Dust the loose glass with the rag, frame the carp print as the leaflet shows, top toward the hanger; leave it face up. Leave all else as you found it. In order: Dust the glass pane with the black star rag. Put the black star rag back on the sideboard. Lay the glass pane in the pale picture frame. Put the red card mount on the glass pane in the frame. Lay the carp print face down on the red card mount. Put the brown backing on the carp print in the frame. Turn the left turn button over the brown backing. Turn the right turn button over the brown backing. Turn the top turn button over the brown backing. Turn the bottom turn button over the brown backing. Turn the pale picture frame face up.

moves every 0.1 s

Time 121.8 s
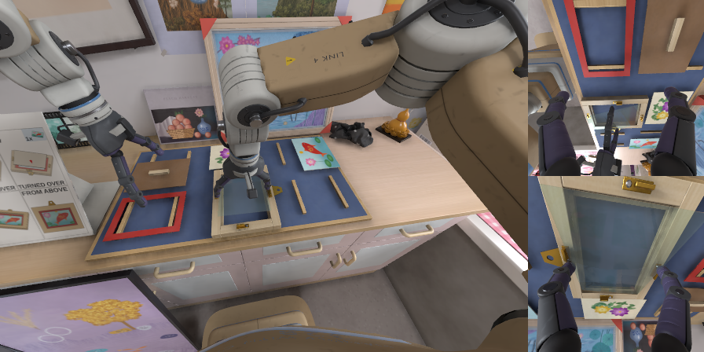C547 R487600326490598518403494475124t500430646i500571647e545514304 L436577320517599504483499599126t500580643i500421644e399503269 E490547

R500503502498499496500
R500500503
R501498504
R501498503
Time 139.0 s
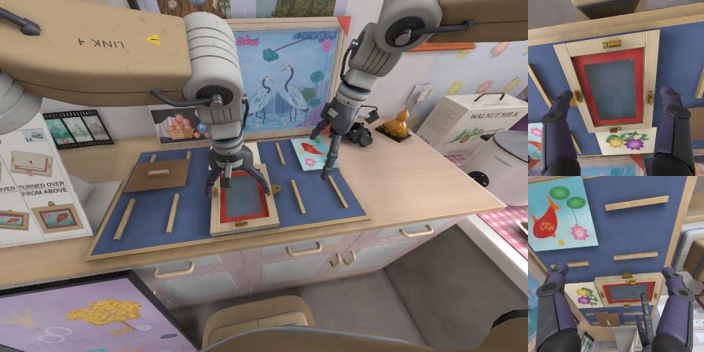C547 R538580342480598501499501400126t500421644i500579644e589501299 L484593320501600502400501492126t500575646i500426646e443510282 E490547

R503504514501519501500 L478486500502518499500i500499500
R503504513501518501500 L477491500502519499500
R504505513502517502500 L477493500502519499500
R504505514502518502500 L478493499502519499500
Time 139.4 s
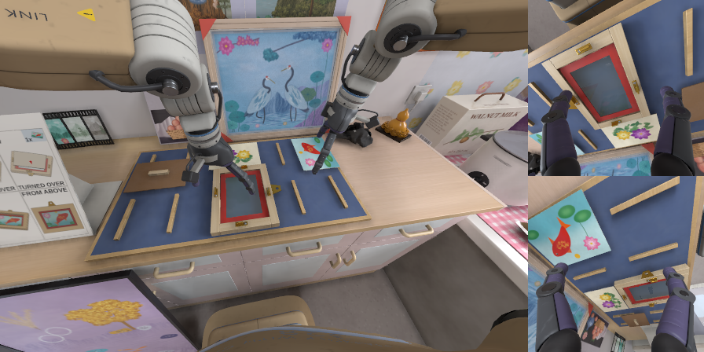C547 R540583349479597509470502405126t500421643i500579643e591505301 L474588320504600505403503523126t500575646i500425646e432506281 E490547

R503505514502518501500 L478493499502519499500
R503504513502518501500 L478493500501519499500
R503504513502518502500 L478493500501519499500
R504504514502518502500 L479493499502519499500
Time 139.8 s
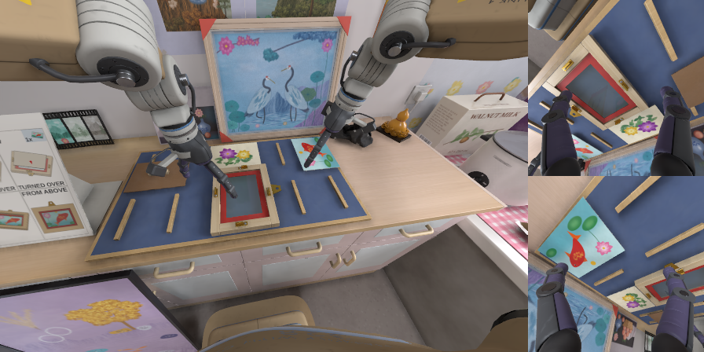C547 R541586356480597516446503416126t500421643i500579643e591508303 L466586321507600505413504549126t500575646i500425646e423503278 E490547

R504505514502518501500 L478494499502519499500
R503505514502518501500 L477493500502518499500
R503504514502518502500 L477493500502519499500
R503504514502518502500 L478493500502519499500
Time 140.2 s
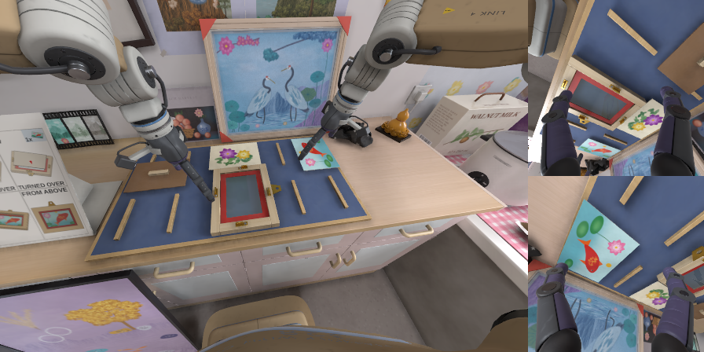C547 R543588362484596523425503433126t500421643i500579643e590511305 L456583321511599506430503571126t500575646i500425646e415501275 E490547

R503504513502517502500 L479493500502519499500
R503505513501517501500 L478494499501519499500e489495492
R503505514502518501500 L478494500502519499500
R503505514502518501500 L478493500502519499500
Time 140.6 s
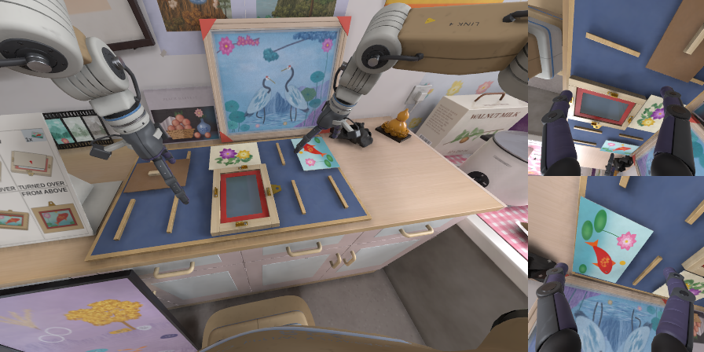C547 R545591369488595529411503454126t500421643i500579643e588514307 L448581322514599505452502588126t500575646i500425646e409498271 E490547

R504504514502518502500e488505505 L478493500502518499500
R504504514502518502500 L479493500502519499500
R503504513502517502500 L481494500502518499500
R503504511501515501500 L482494500502516499500e493503499
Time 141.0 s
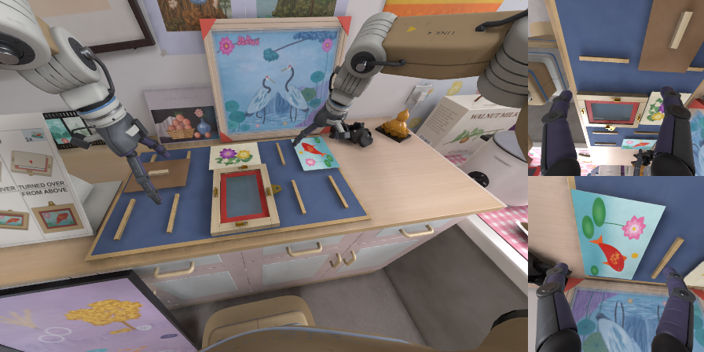C547 R546593375493594533402500479126t500421643i500579643e583516309 L439579322517598504477500597126t500575646i500425646e404497268 E490547

R502502507501510501500 L487496499501511500500
R501500503501505500500 L494498499500505500500
L498498499
hold
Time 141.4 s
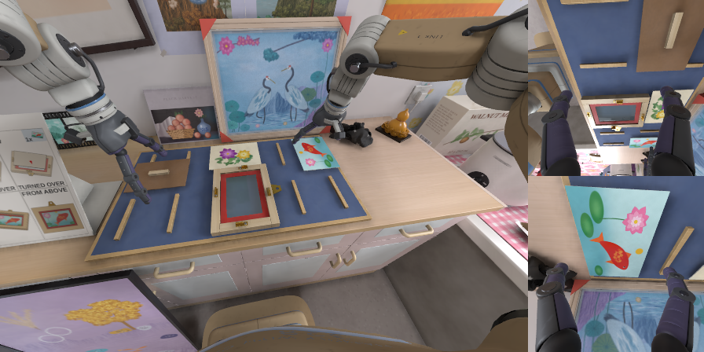C547 R547594377496594533401500485126t500421643i500579643e581517310 L437578322518598503484500599126t500575646i500425646e403498267 E490547

hold
hold
hold
hold
hold
L501499498
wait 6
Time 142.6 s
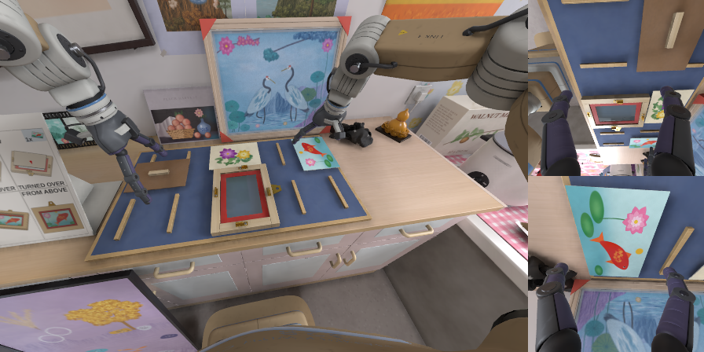C547 R547594377495594534401501485126t500421643i500579643e581517310 L437578322518598503484500599126t500575646i500425646e403498267 E490547

R501511498
R502522498
R502526498500501501500
R501522499
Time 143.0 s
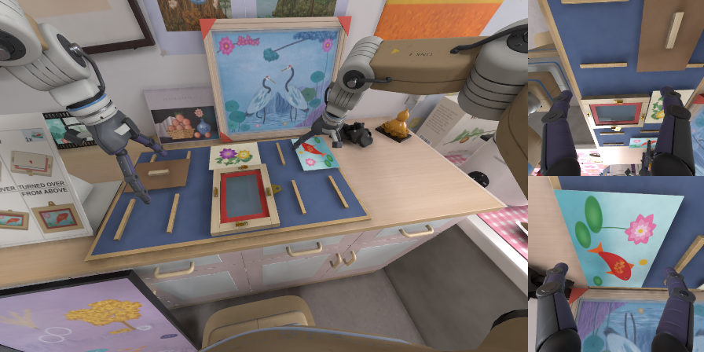C547 R547603377495594533401500486126t500421643i500579643e582521311 L437578322518598503484500599126t500575646i500425646e403498267 E490547

R500518499
R500513498501500500500
R500506498
hold
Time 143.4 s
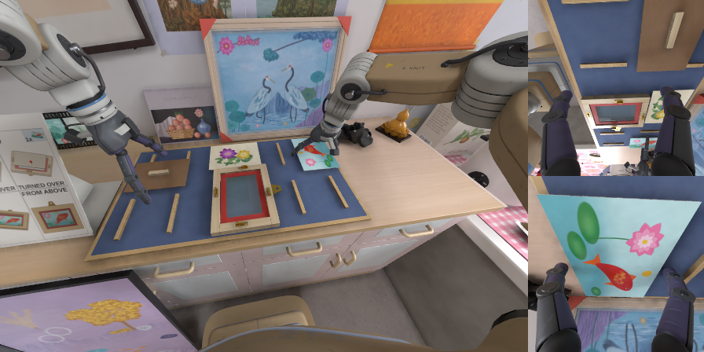C547 R547608377495594534401500486126t500421643i500579643e583525312 L437578322518598503484500599126t500575646i500425646e403498267 E490547

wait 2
Rt500511503i500496503
hold
Ri500495503
Rt500499500i500493501
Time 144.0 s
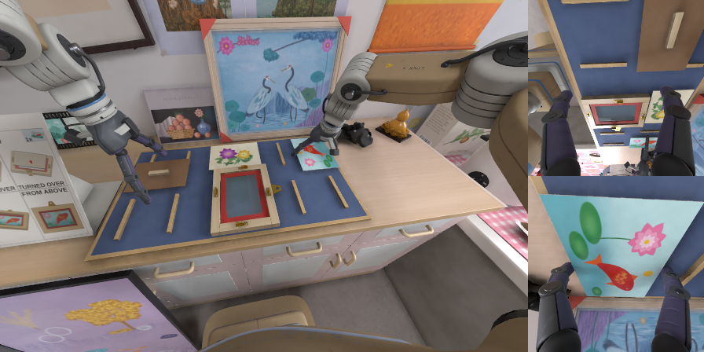C547 R547608377495594534401500486126t500431646i500576646e583525312 L437578322518598503484500599126t500575646i500425646e403498267 E490547

Rt500499500i500493501
Rt500501500i500499500
Rt500507503i500495503
Rt500513504i500484505
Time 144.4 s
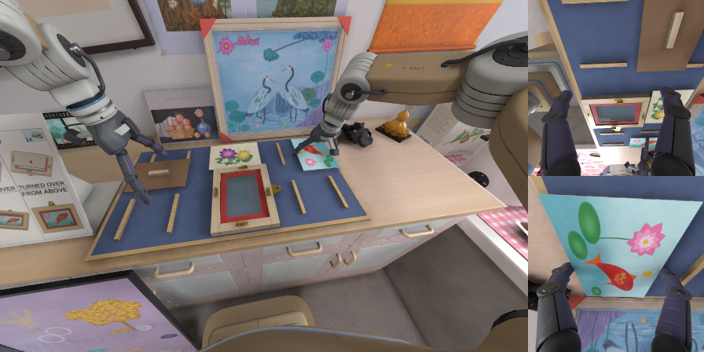C547 R547608377495594534401500486126t500430646i500573647e583525312 L437578322518598503484500599126t500575646i500425646e403498267 E490547

Rt500516504i500475506
hold
hold
Rt500515503
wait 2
R500495499 L508498499501501493500t500504498i500496498
R500489499 L515498499503501485500
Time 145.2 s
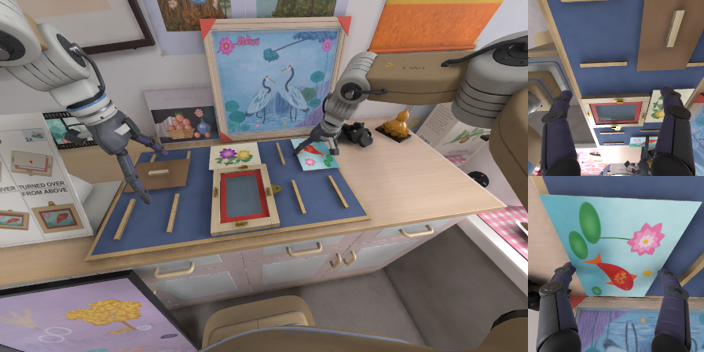C547 R547607377495594534401500486123t500432647i500571647e583525312 L438578322521598503485500599126t500576645i500424646e401498267 E490547

R500478499 L518498499503500482500t500503498
R499469497 L518497499503500481500
R496464493503497503500 L518497499503500481500
R493464488505493507500e523483489 L518497499503500481500
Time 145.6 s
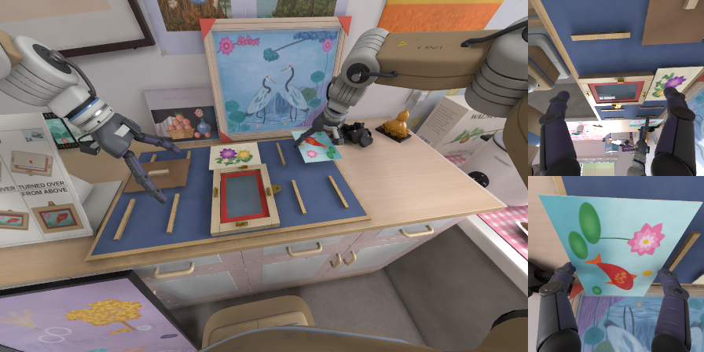C547 R547596376493593536401499485123t500432647i500571647e585519309 L447578322546589507485500599126t500579644i500421644e390506265 E490547

R491473485507491510500e534490486 L518497499503500482500
R489482483509489512500 L519498499503500481500
R488488482509488513500 L519498499503500481500
R487489482509488514500 L518497500503500481500
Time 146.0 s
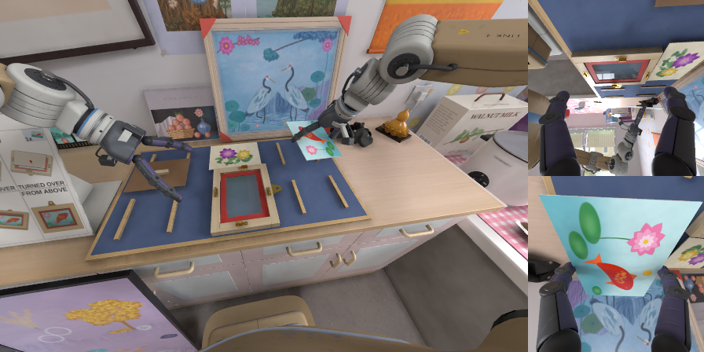C547 R542587370473586544406486469123t500432647i500571647e601517303 L455576323567574510485500599126t500579644i500421644e381516263 E490547

R487489482509488514500 L518498499503500481500
R487489482509488513500 L519499499503500481500
R487490482509488513500 L519499499503500481500
R488490482510489514500 L519499500503500481500
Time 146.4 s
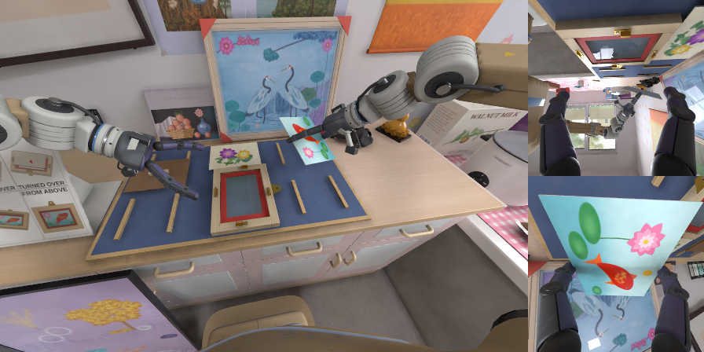C547 R535583363451572548416475452123t500432647i500571647e615523297 L463576323584553513485500599126t500579644i500421644e376528262 E490547

R488490482510488514500 L519498500503500481500
R487490483510488513500 L519498499503500481500
R487491483509488513500 L518499499503499481500
R487490483509488514500 L518499499503499481500e503529504
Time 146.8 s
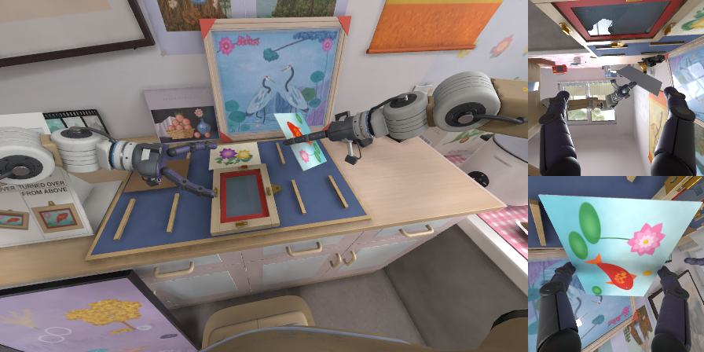C547 R529579356431555547431468435123t500432647i500571647e624532291 L472575323595529515485500599126t500579644i500421644e375541263 E490547

R487490483510488514500 L519498499503500481500e508530508
R487490483510489513500 L520499499503500482500
R487490483510488513500 L520500500503500481500
R486490483510488514500 L519499499503500481500
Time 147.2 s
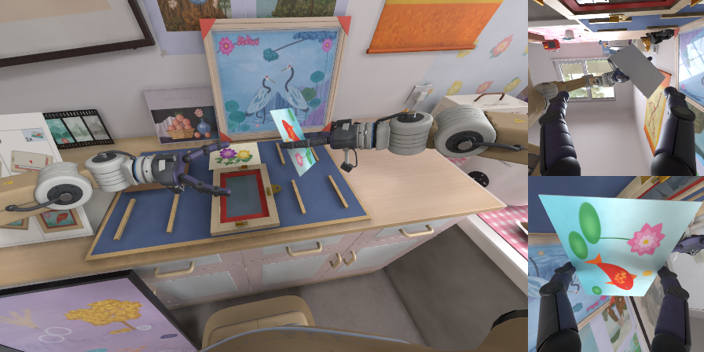C547 R523574349415534540449467420123t500432647i500571647e628539287 L480574324599503515485500599126t500579644i500421644e378554266 E490547

R486491483510488514500 L518499499503499482500
R486490483509488513500 L516499499502499484500
R486490483509488513500 L511499499501500489500
R486490484510489513500e491512510 L506499499501500494500
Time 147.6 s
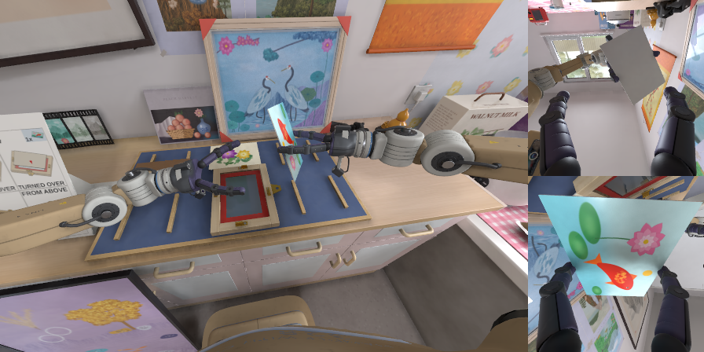C547 R517570342405512528470471409123t500432647i500571647e627545288 L486573324597481515485500599126t500579644i500421644e385566268 E490547

R485490484510489513500e489512512
R485490484510488513500e486514514
R485490483509488514500
R485491483509488514500
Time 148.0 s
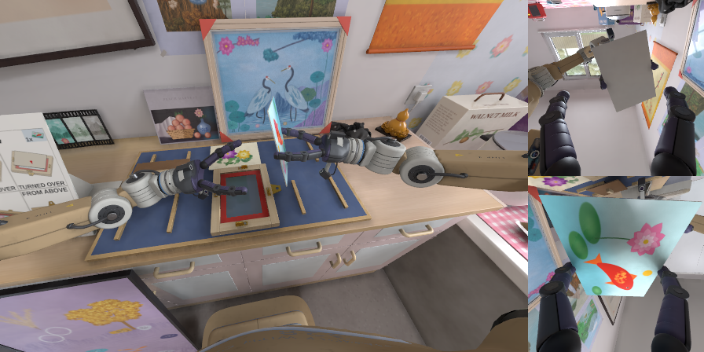C547 R511566335401491512490481402123t500432647i500571647e622550293 L487573324597479515485500599126t500579644i500421644e385568268 E490547

R485490484510489513500
R485490484510489513500
R485490484509489512500
R487492486508491511500
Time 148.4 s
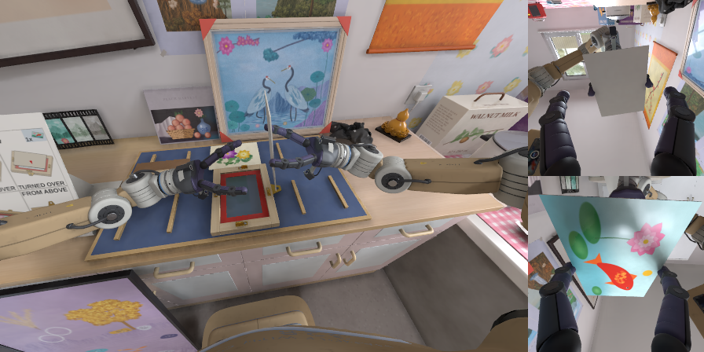C547 R505562329404472493509494401123t500432647i500571647e614557299 L487573324597479515485500599126t500579644i500421644e386567268 E490547

R491494490505494508500
R495496494502497504500
hold
hold
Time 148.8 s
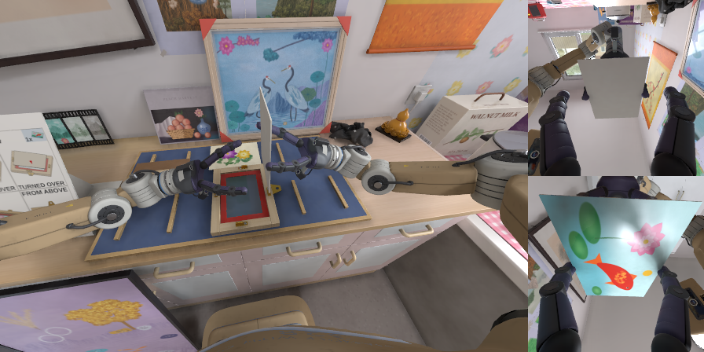C547 R503560326407466486515500401123t500432647i500571647e610561301 L487573324597479515485500599126t500579644i500421644e386567268 E490547

R500499499500500500500
hold
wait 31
L512495500
L523492501
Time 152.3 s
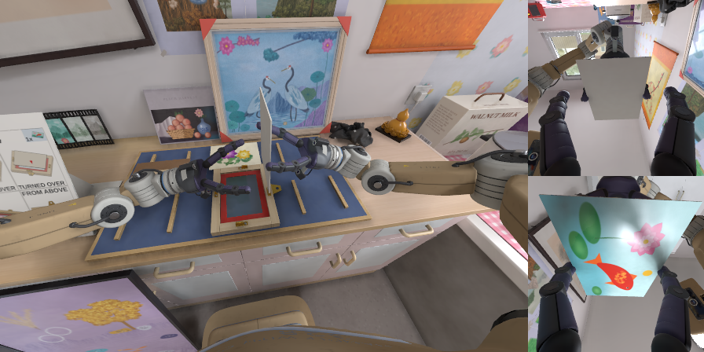C547 R503560326407466486515500401123t500432647i500571647e610561301 L490572324597479515485500599126t500579644i500421644e387568269 E490547

L528492501
L526493501501500499500
L521493500
L516494501
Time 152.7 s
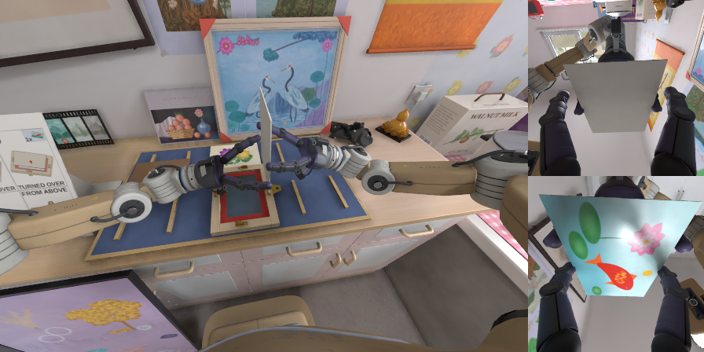C547 R503560326407466486515500401123t500432647i500571647e610561300 L500570325597478514485499599126t500579644i500421644e393569273 E490547

L508496500
hold
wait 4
Ri500475505
L498499499
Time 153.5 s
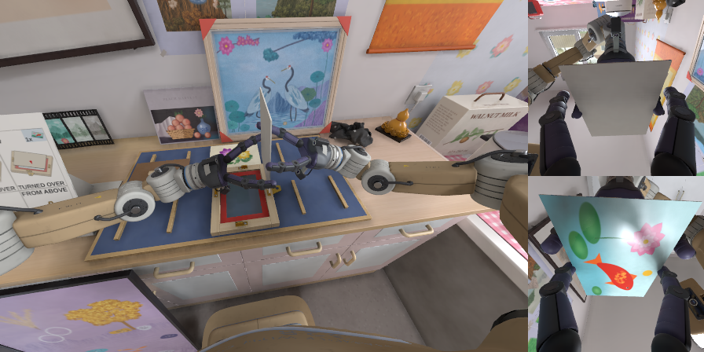C547 R503560326407466486515500401123t500432647i500571647e610561300 L502570325597478514485499599126t500579644i500421644e394569274 E490547

hold
hold
L500498498
hold
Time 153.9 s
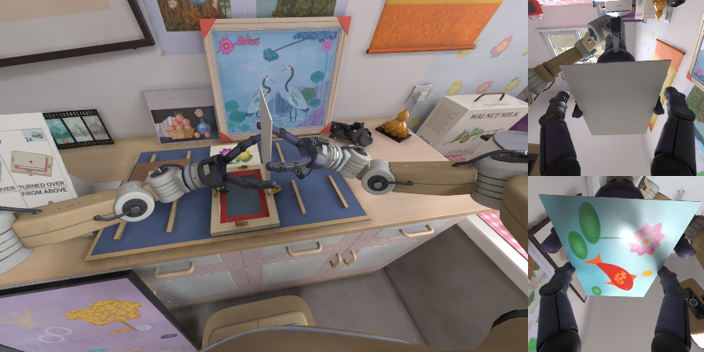C547 R503560326407466486515500401123t500431647i500571648e610561300 L501570325597478515485499599126t500579644i500421644e394569274 E490547

Lt500490502i500507502
hold
Lt500491502i500505502
Lt500500501i500507501
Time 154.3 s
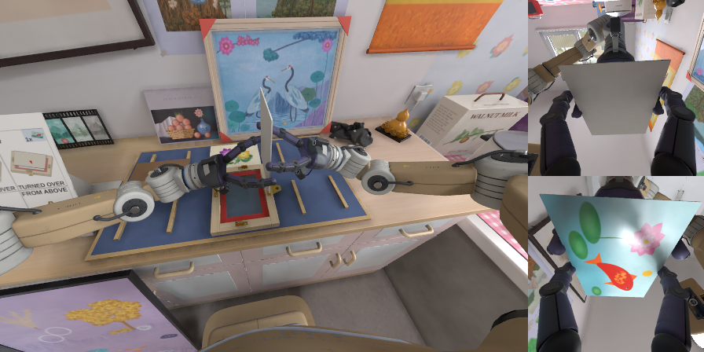C547 R503560326407466486515500401123t500431647i500571647e610561300 L501570325597478515485499599126t500571645i500428646e394569274 E490547

hold
Lt500500501i500501500
Lt500491503i500507503
Lt500485504i500517505
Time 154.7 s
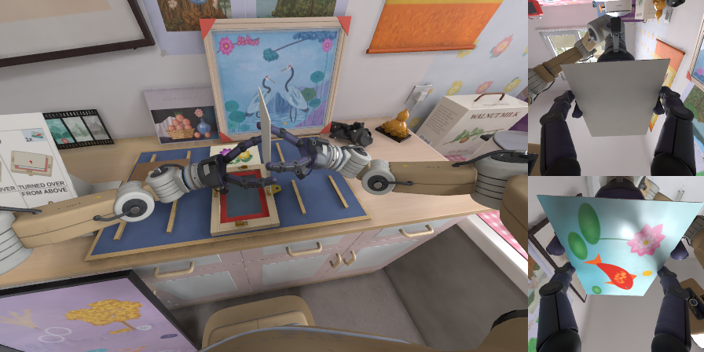C547 R503560326407466486515500401123t500431647i500571647e610561300 L501570325596478515485499599124t500571646i500430647e394569274 E490547

Lt500482504i500524505
hold
Li500524504
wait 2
Rt500510502i500485504
Rt500502500i500496501
Rt500498500i500501500
Rt500497501i500503499
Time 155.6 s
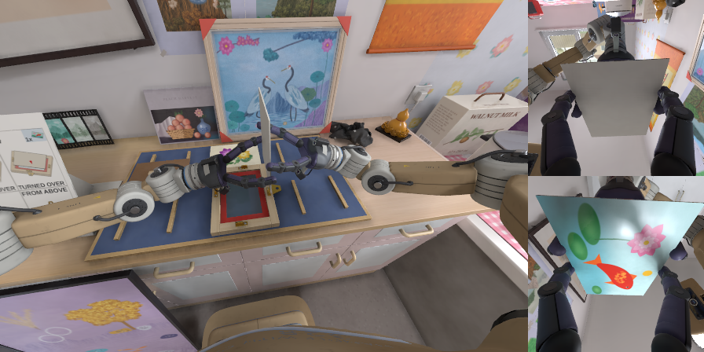C547 R503560326407466486515500401126t500430647i500572647e610561300 L501570325597478515485499599122t500570647i500431647e394569274 E490547

Rt500492498i500506497
Rt500493497i500507496
Ri500504498
hold
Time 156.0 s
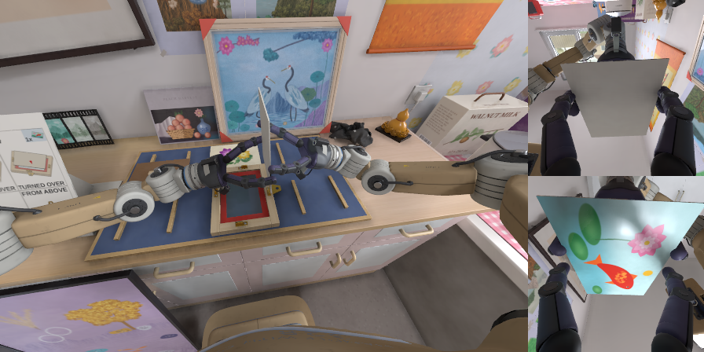C547 R503560326407466486515500401126t500422644i500579644e610561300 L501570325597478514485499599122t500570647i500431647e394569274 E490547

Rt500499499
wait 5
R499498499
hold
hold
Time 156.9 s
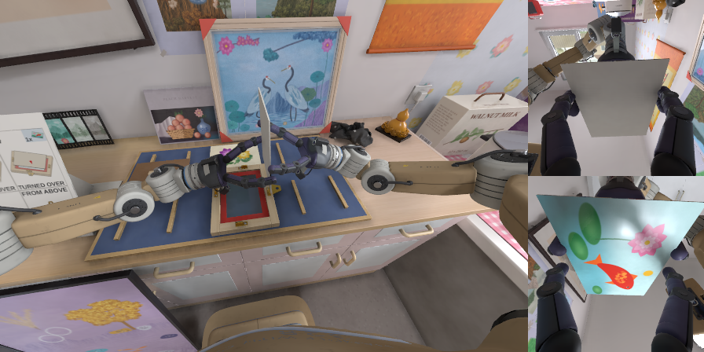C547 R503560326407466486515500401126t500421643i500579644e610561301 L501570325597478515485499599122t500570647i500431647e394569274 E490547

R512504501 L486502497
R525508503501500499500 L473505495499500501500
R532510504501500495500 L468507493496497503500
R530509504502499490500 L472507492493494504500e475490483
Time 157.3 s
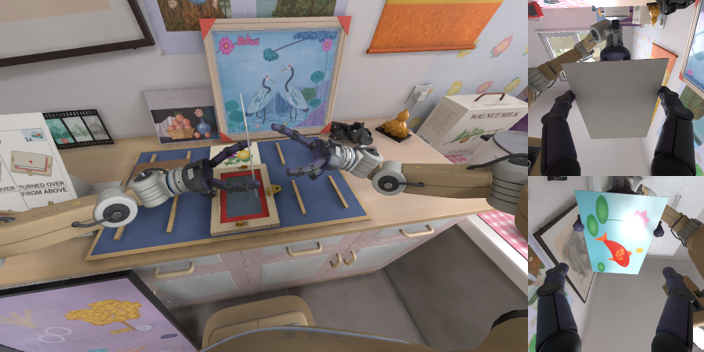C547 R513564328406470486515500401126t500421643i500579644e615560297 L491572324597482518482503598122t500570647i500431647e388568269 E490547

R523507504502499486500 L482506493490491506500e479487486
R515504504503500483500 L492504495488490508500e484487489
R510502503503500481500 L498504496488490509500
R508502502503500480500 L499503496488489509500
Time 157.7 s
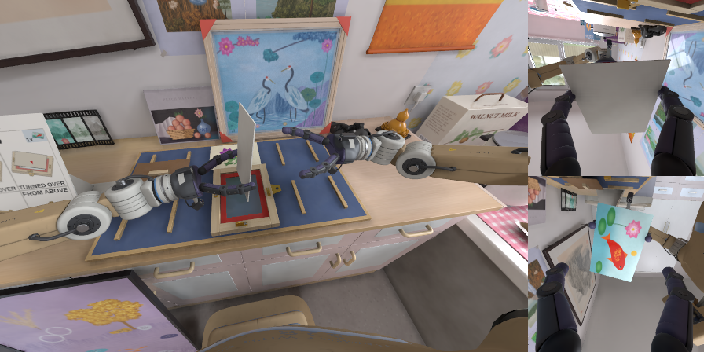C547 R519568330401494485515500401126t500421643i500579644e621549294 L488576323594497534467516593122t500570647i500431647e380563264 E490547

R507502502503500480500 L499503496487489509500
R507501503503500481500 L500502496487489509500
R507501503503499481500e498468500 L500503496488489509500e498491501
R507502502503499480500 L500503496488490509500e500482506
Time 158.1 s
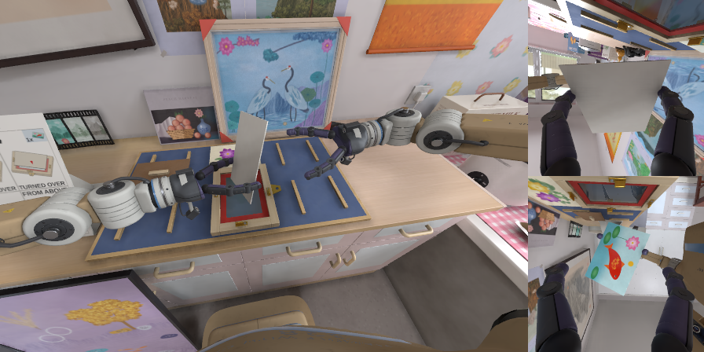C547 R522570332403521485515500401126t500421643i500579644e623537292 L488578322586516548450527582122t500570647i500431647e377558263 E490547

R506501502504500480500 L500502496487490509500
R506501502504500480500 L501502496487489509500
R506502502503500481500e491478503 L501503496487489509500
R506502503503500480500e487478505 L501503497487489509500
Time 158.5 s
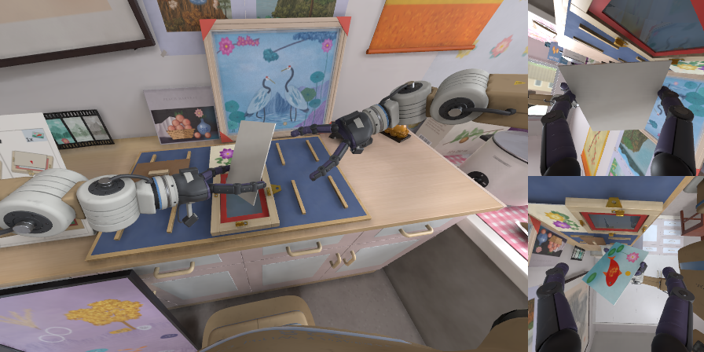C547 R526572333413547487515500401126t500421643i500579644e621526292 L488580321575536555434534567122t500570647i500431647e380548268 E490547

R506502503503500481500e485478506 L500503497488489509500
R506501502503500480500e483476506 L501502496487489510500
R506501501503500480500e480476507 L501502497487489510500
R506502502503500480500e476474507 L501503497487489509500
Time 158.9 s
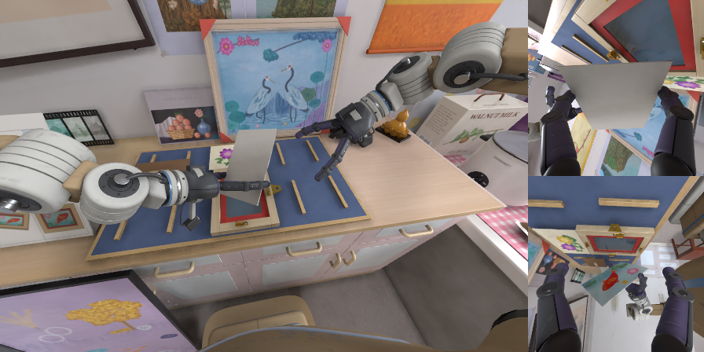C547 R529574334429570489515500401126t500421643i500579644e615517294 L488582320560555558421535550122t500570647i500431647e389533276 E490547

R505502502503500481500 L500503497487489509500
R505503502503500481500 L500503498487489510500
R505502502503500481500e470480508 L500503498487488510500
R505503502503500480500e468482508 L501503497487488509500
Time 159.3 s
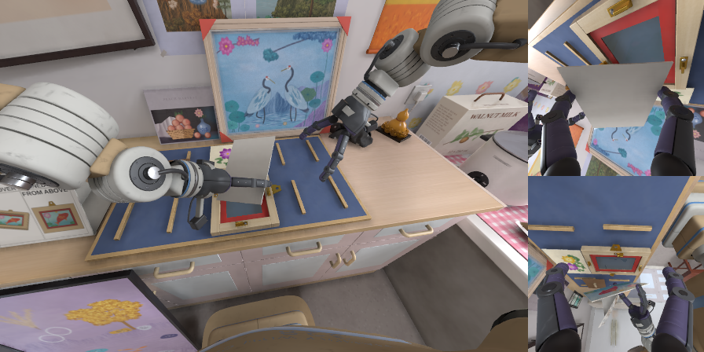C547 R532576336451587493515500401126t500421643i500579644e605507295 L487585319543572555410531530122t500570647i500431647e404517280 E490547

R505503501503500480500 L501503497487488509500
R504503502503500481500 L500503497487489509500
R504502502503500482500e466488507 L500503497487489509500
R504502501503500484500 L501503498487489509500
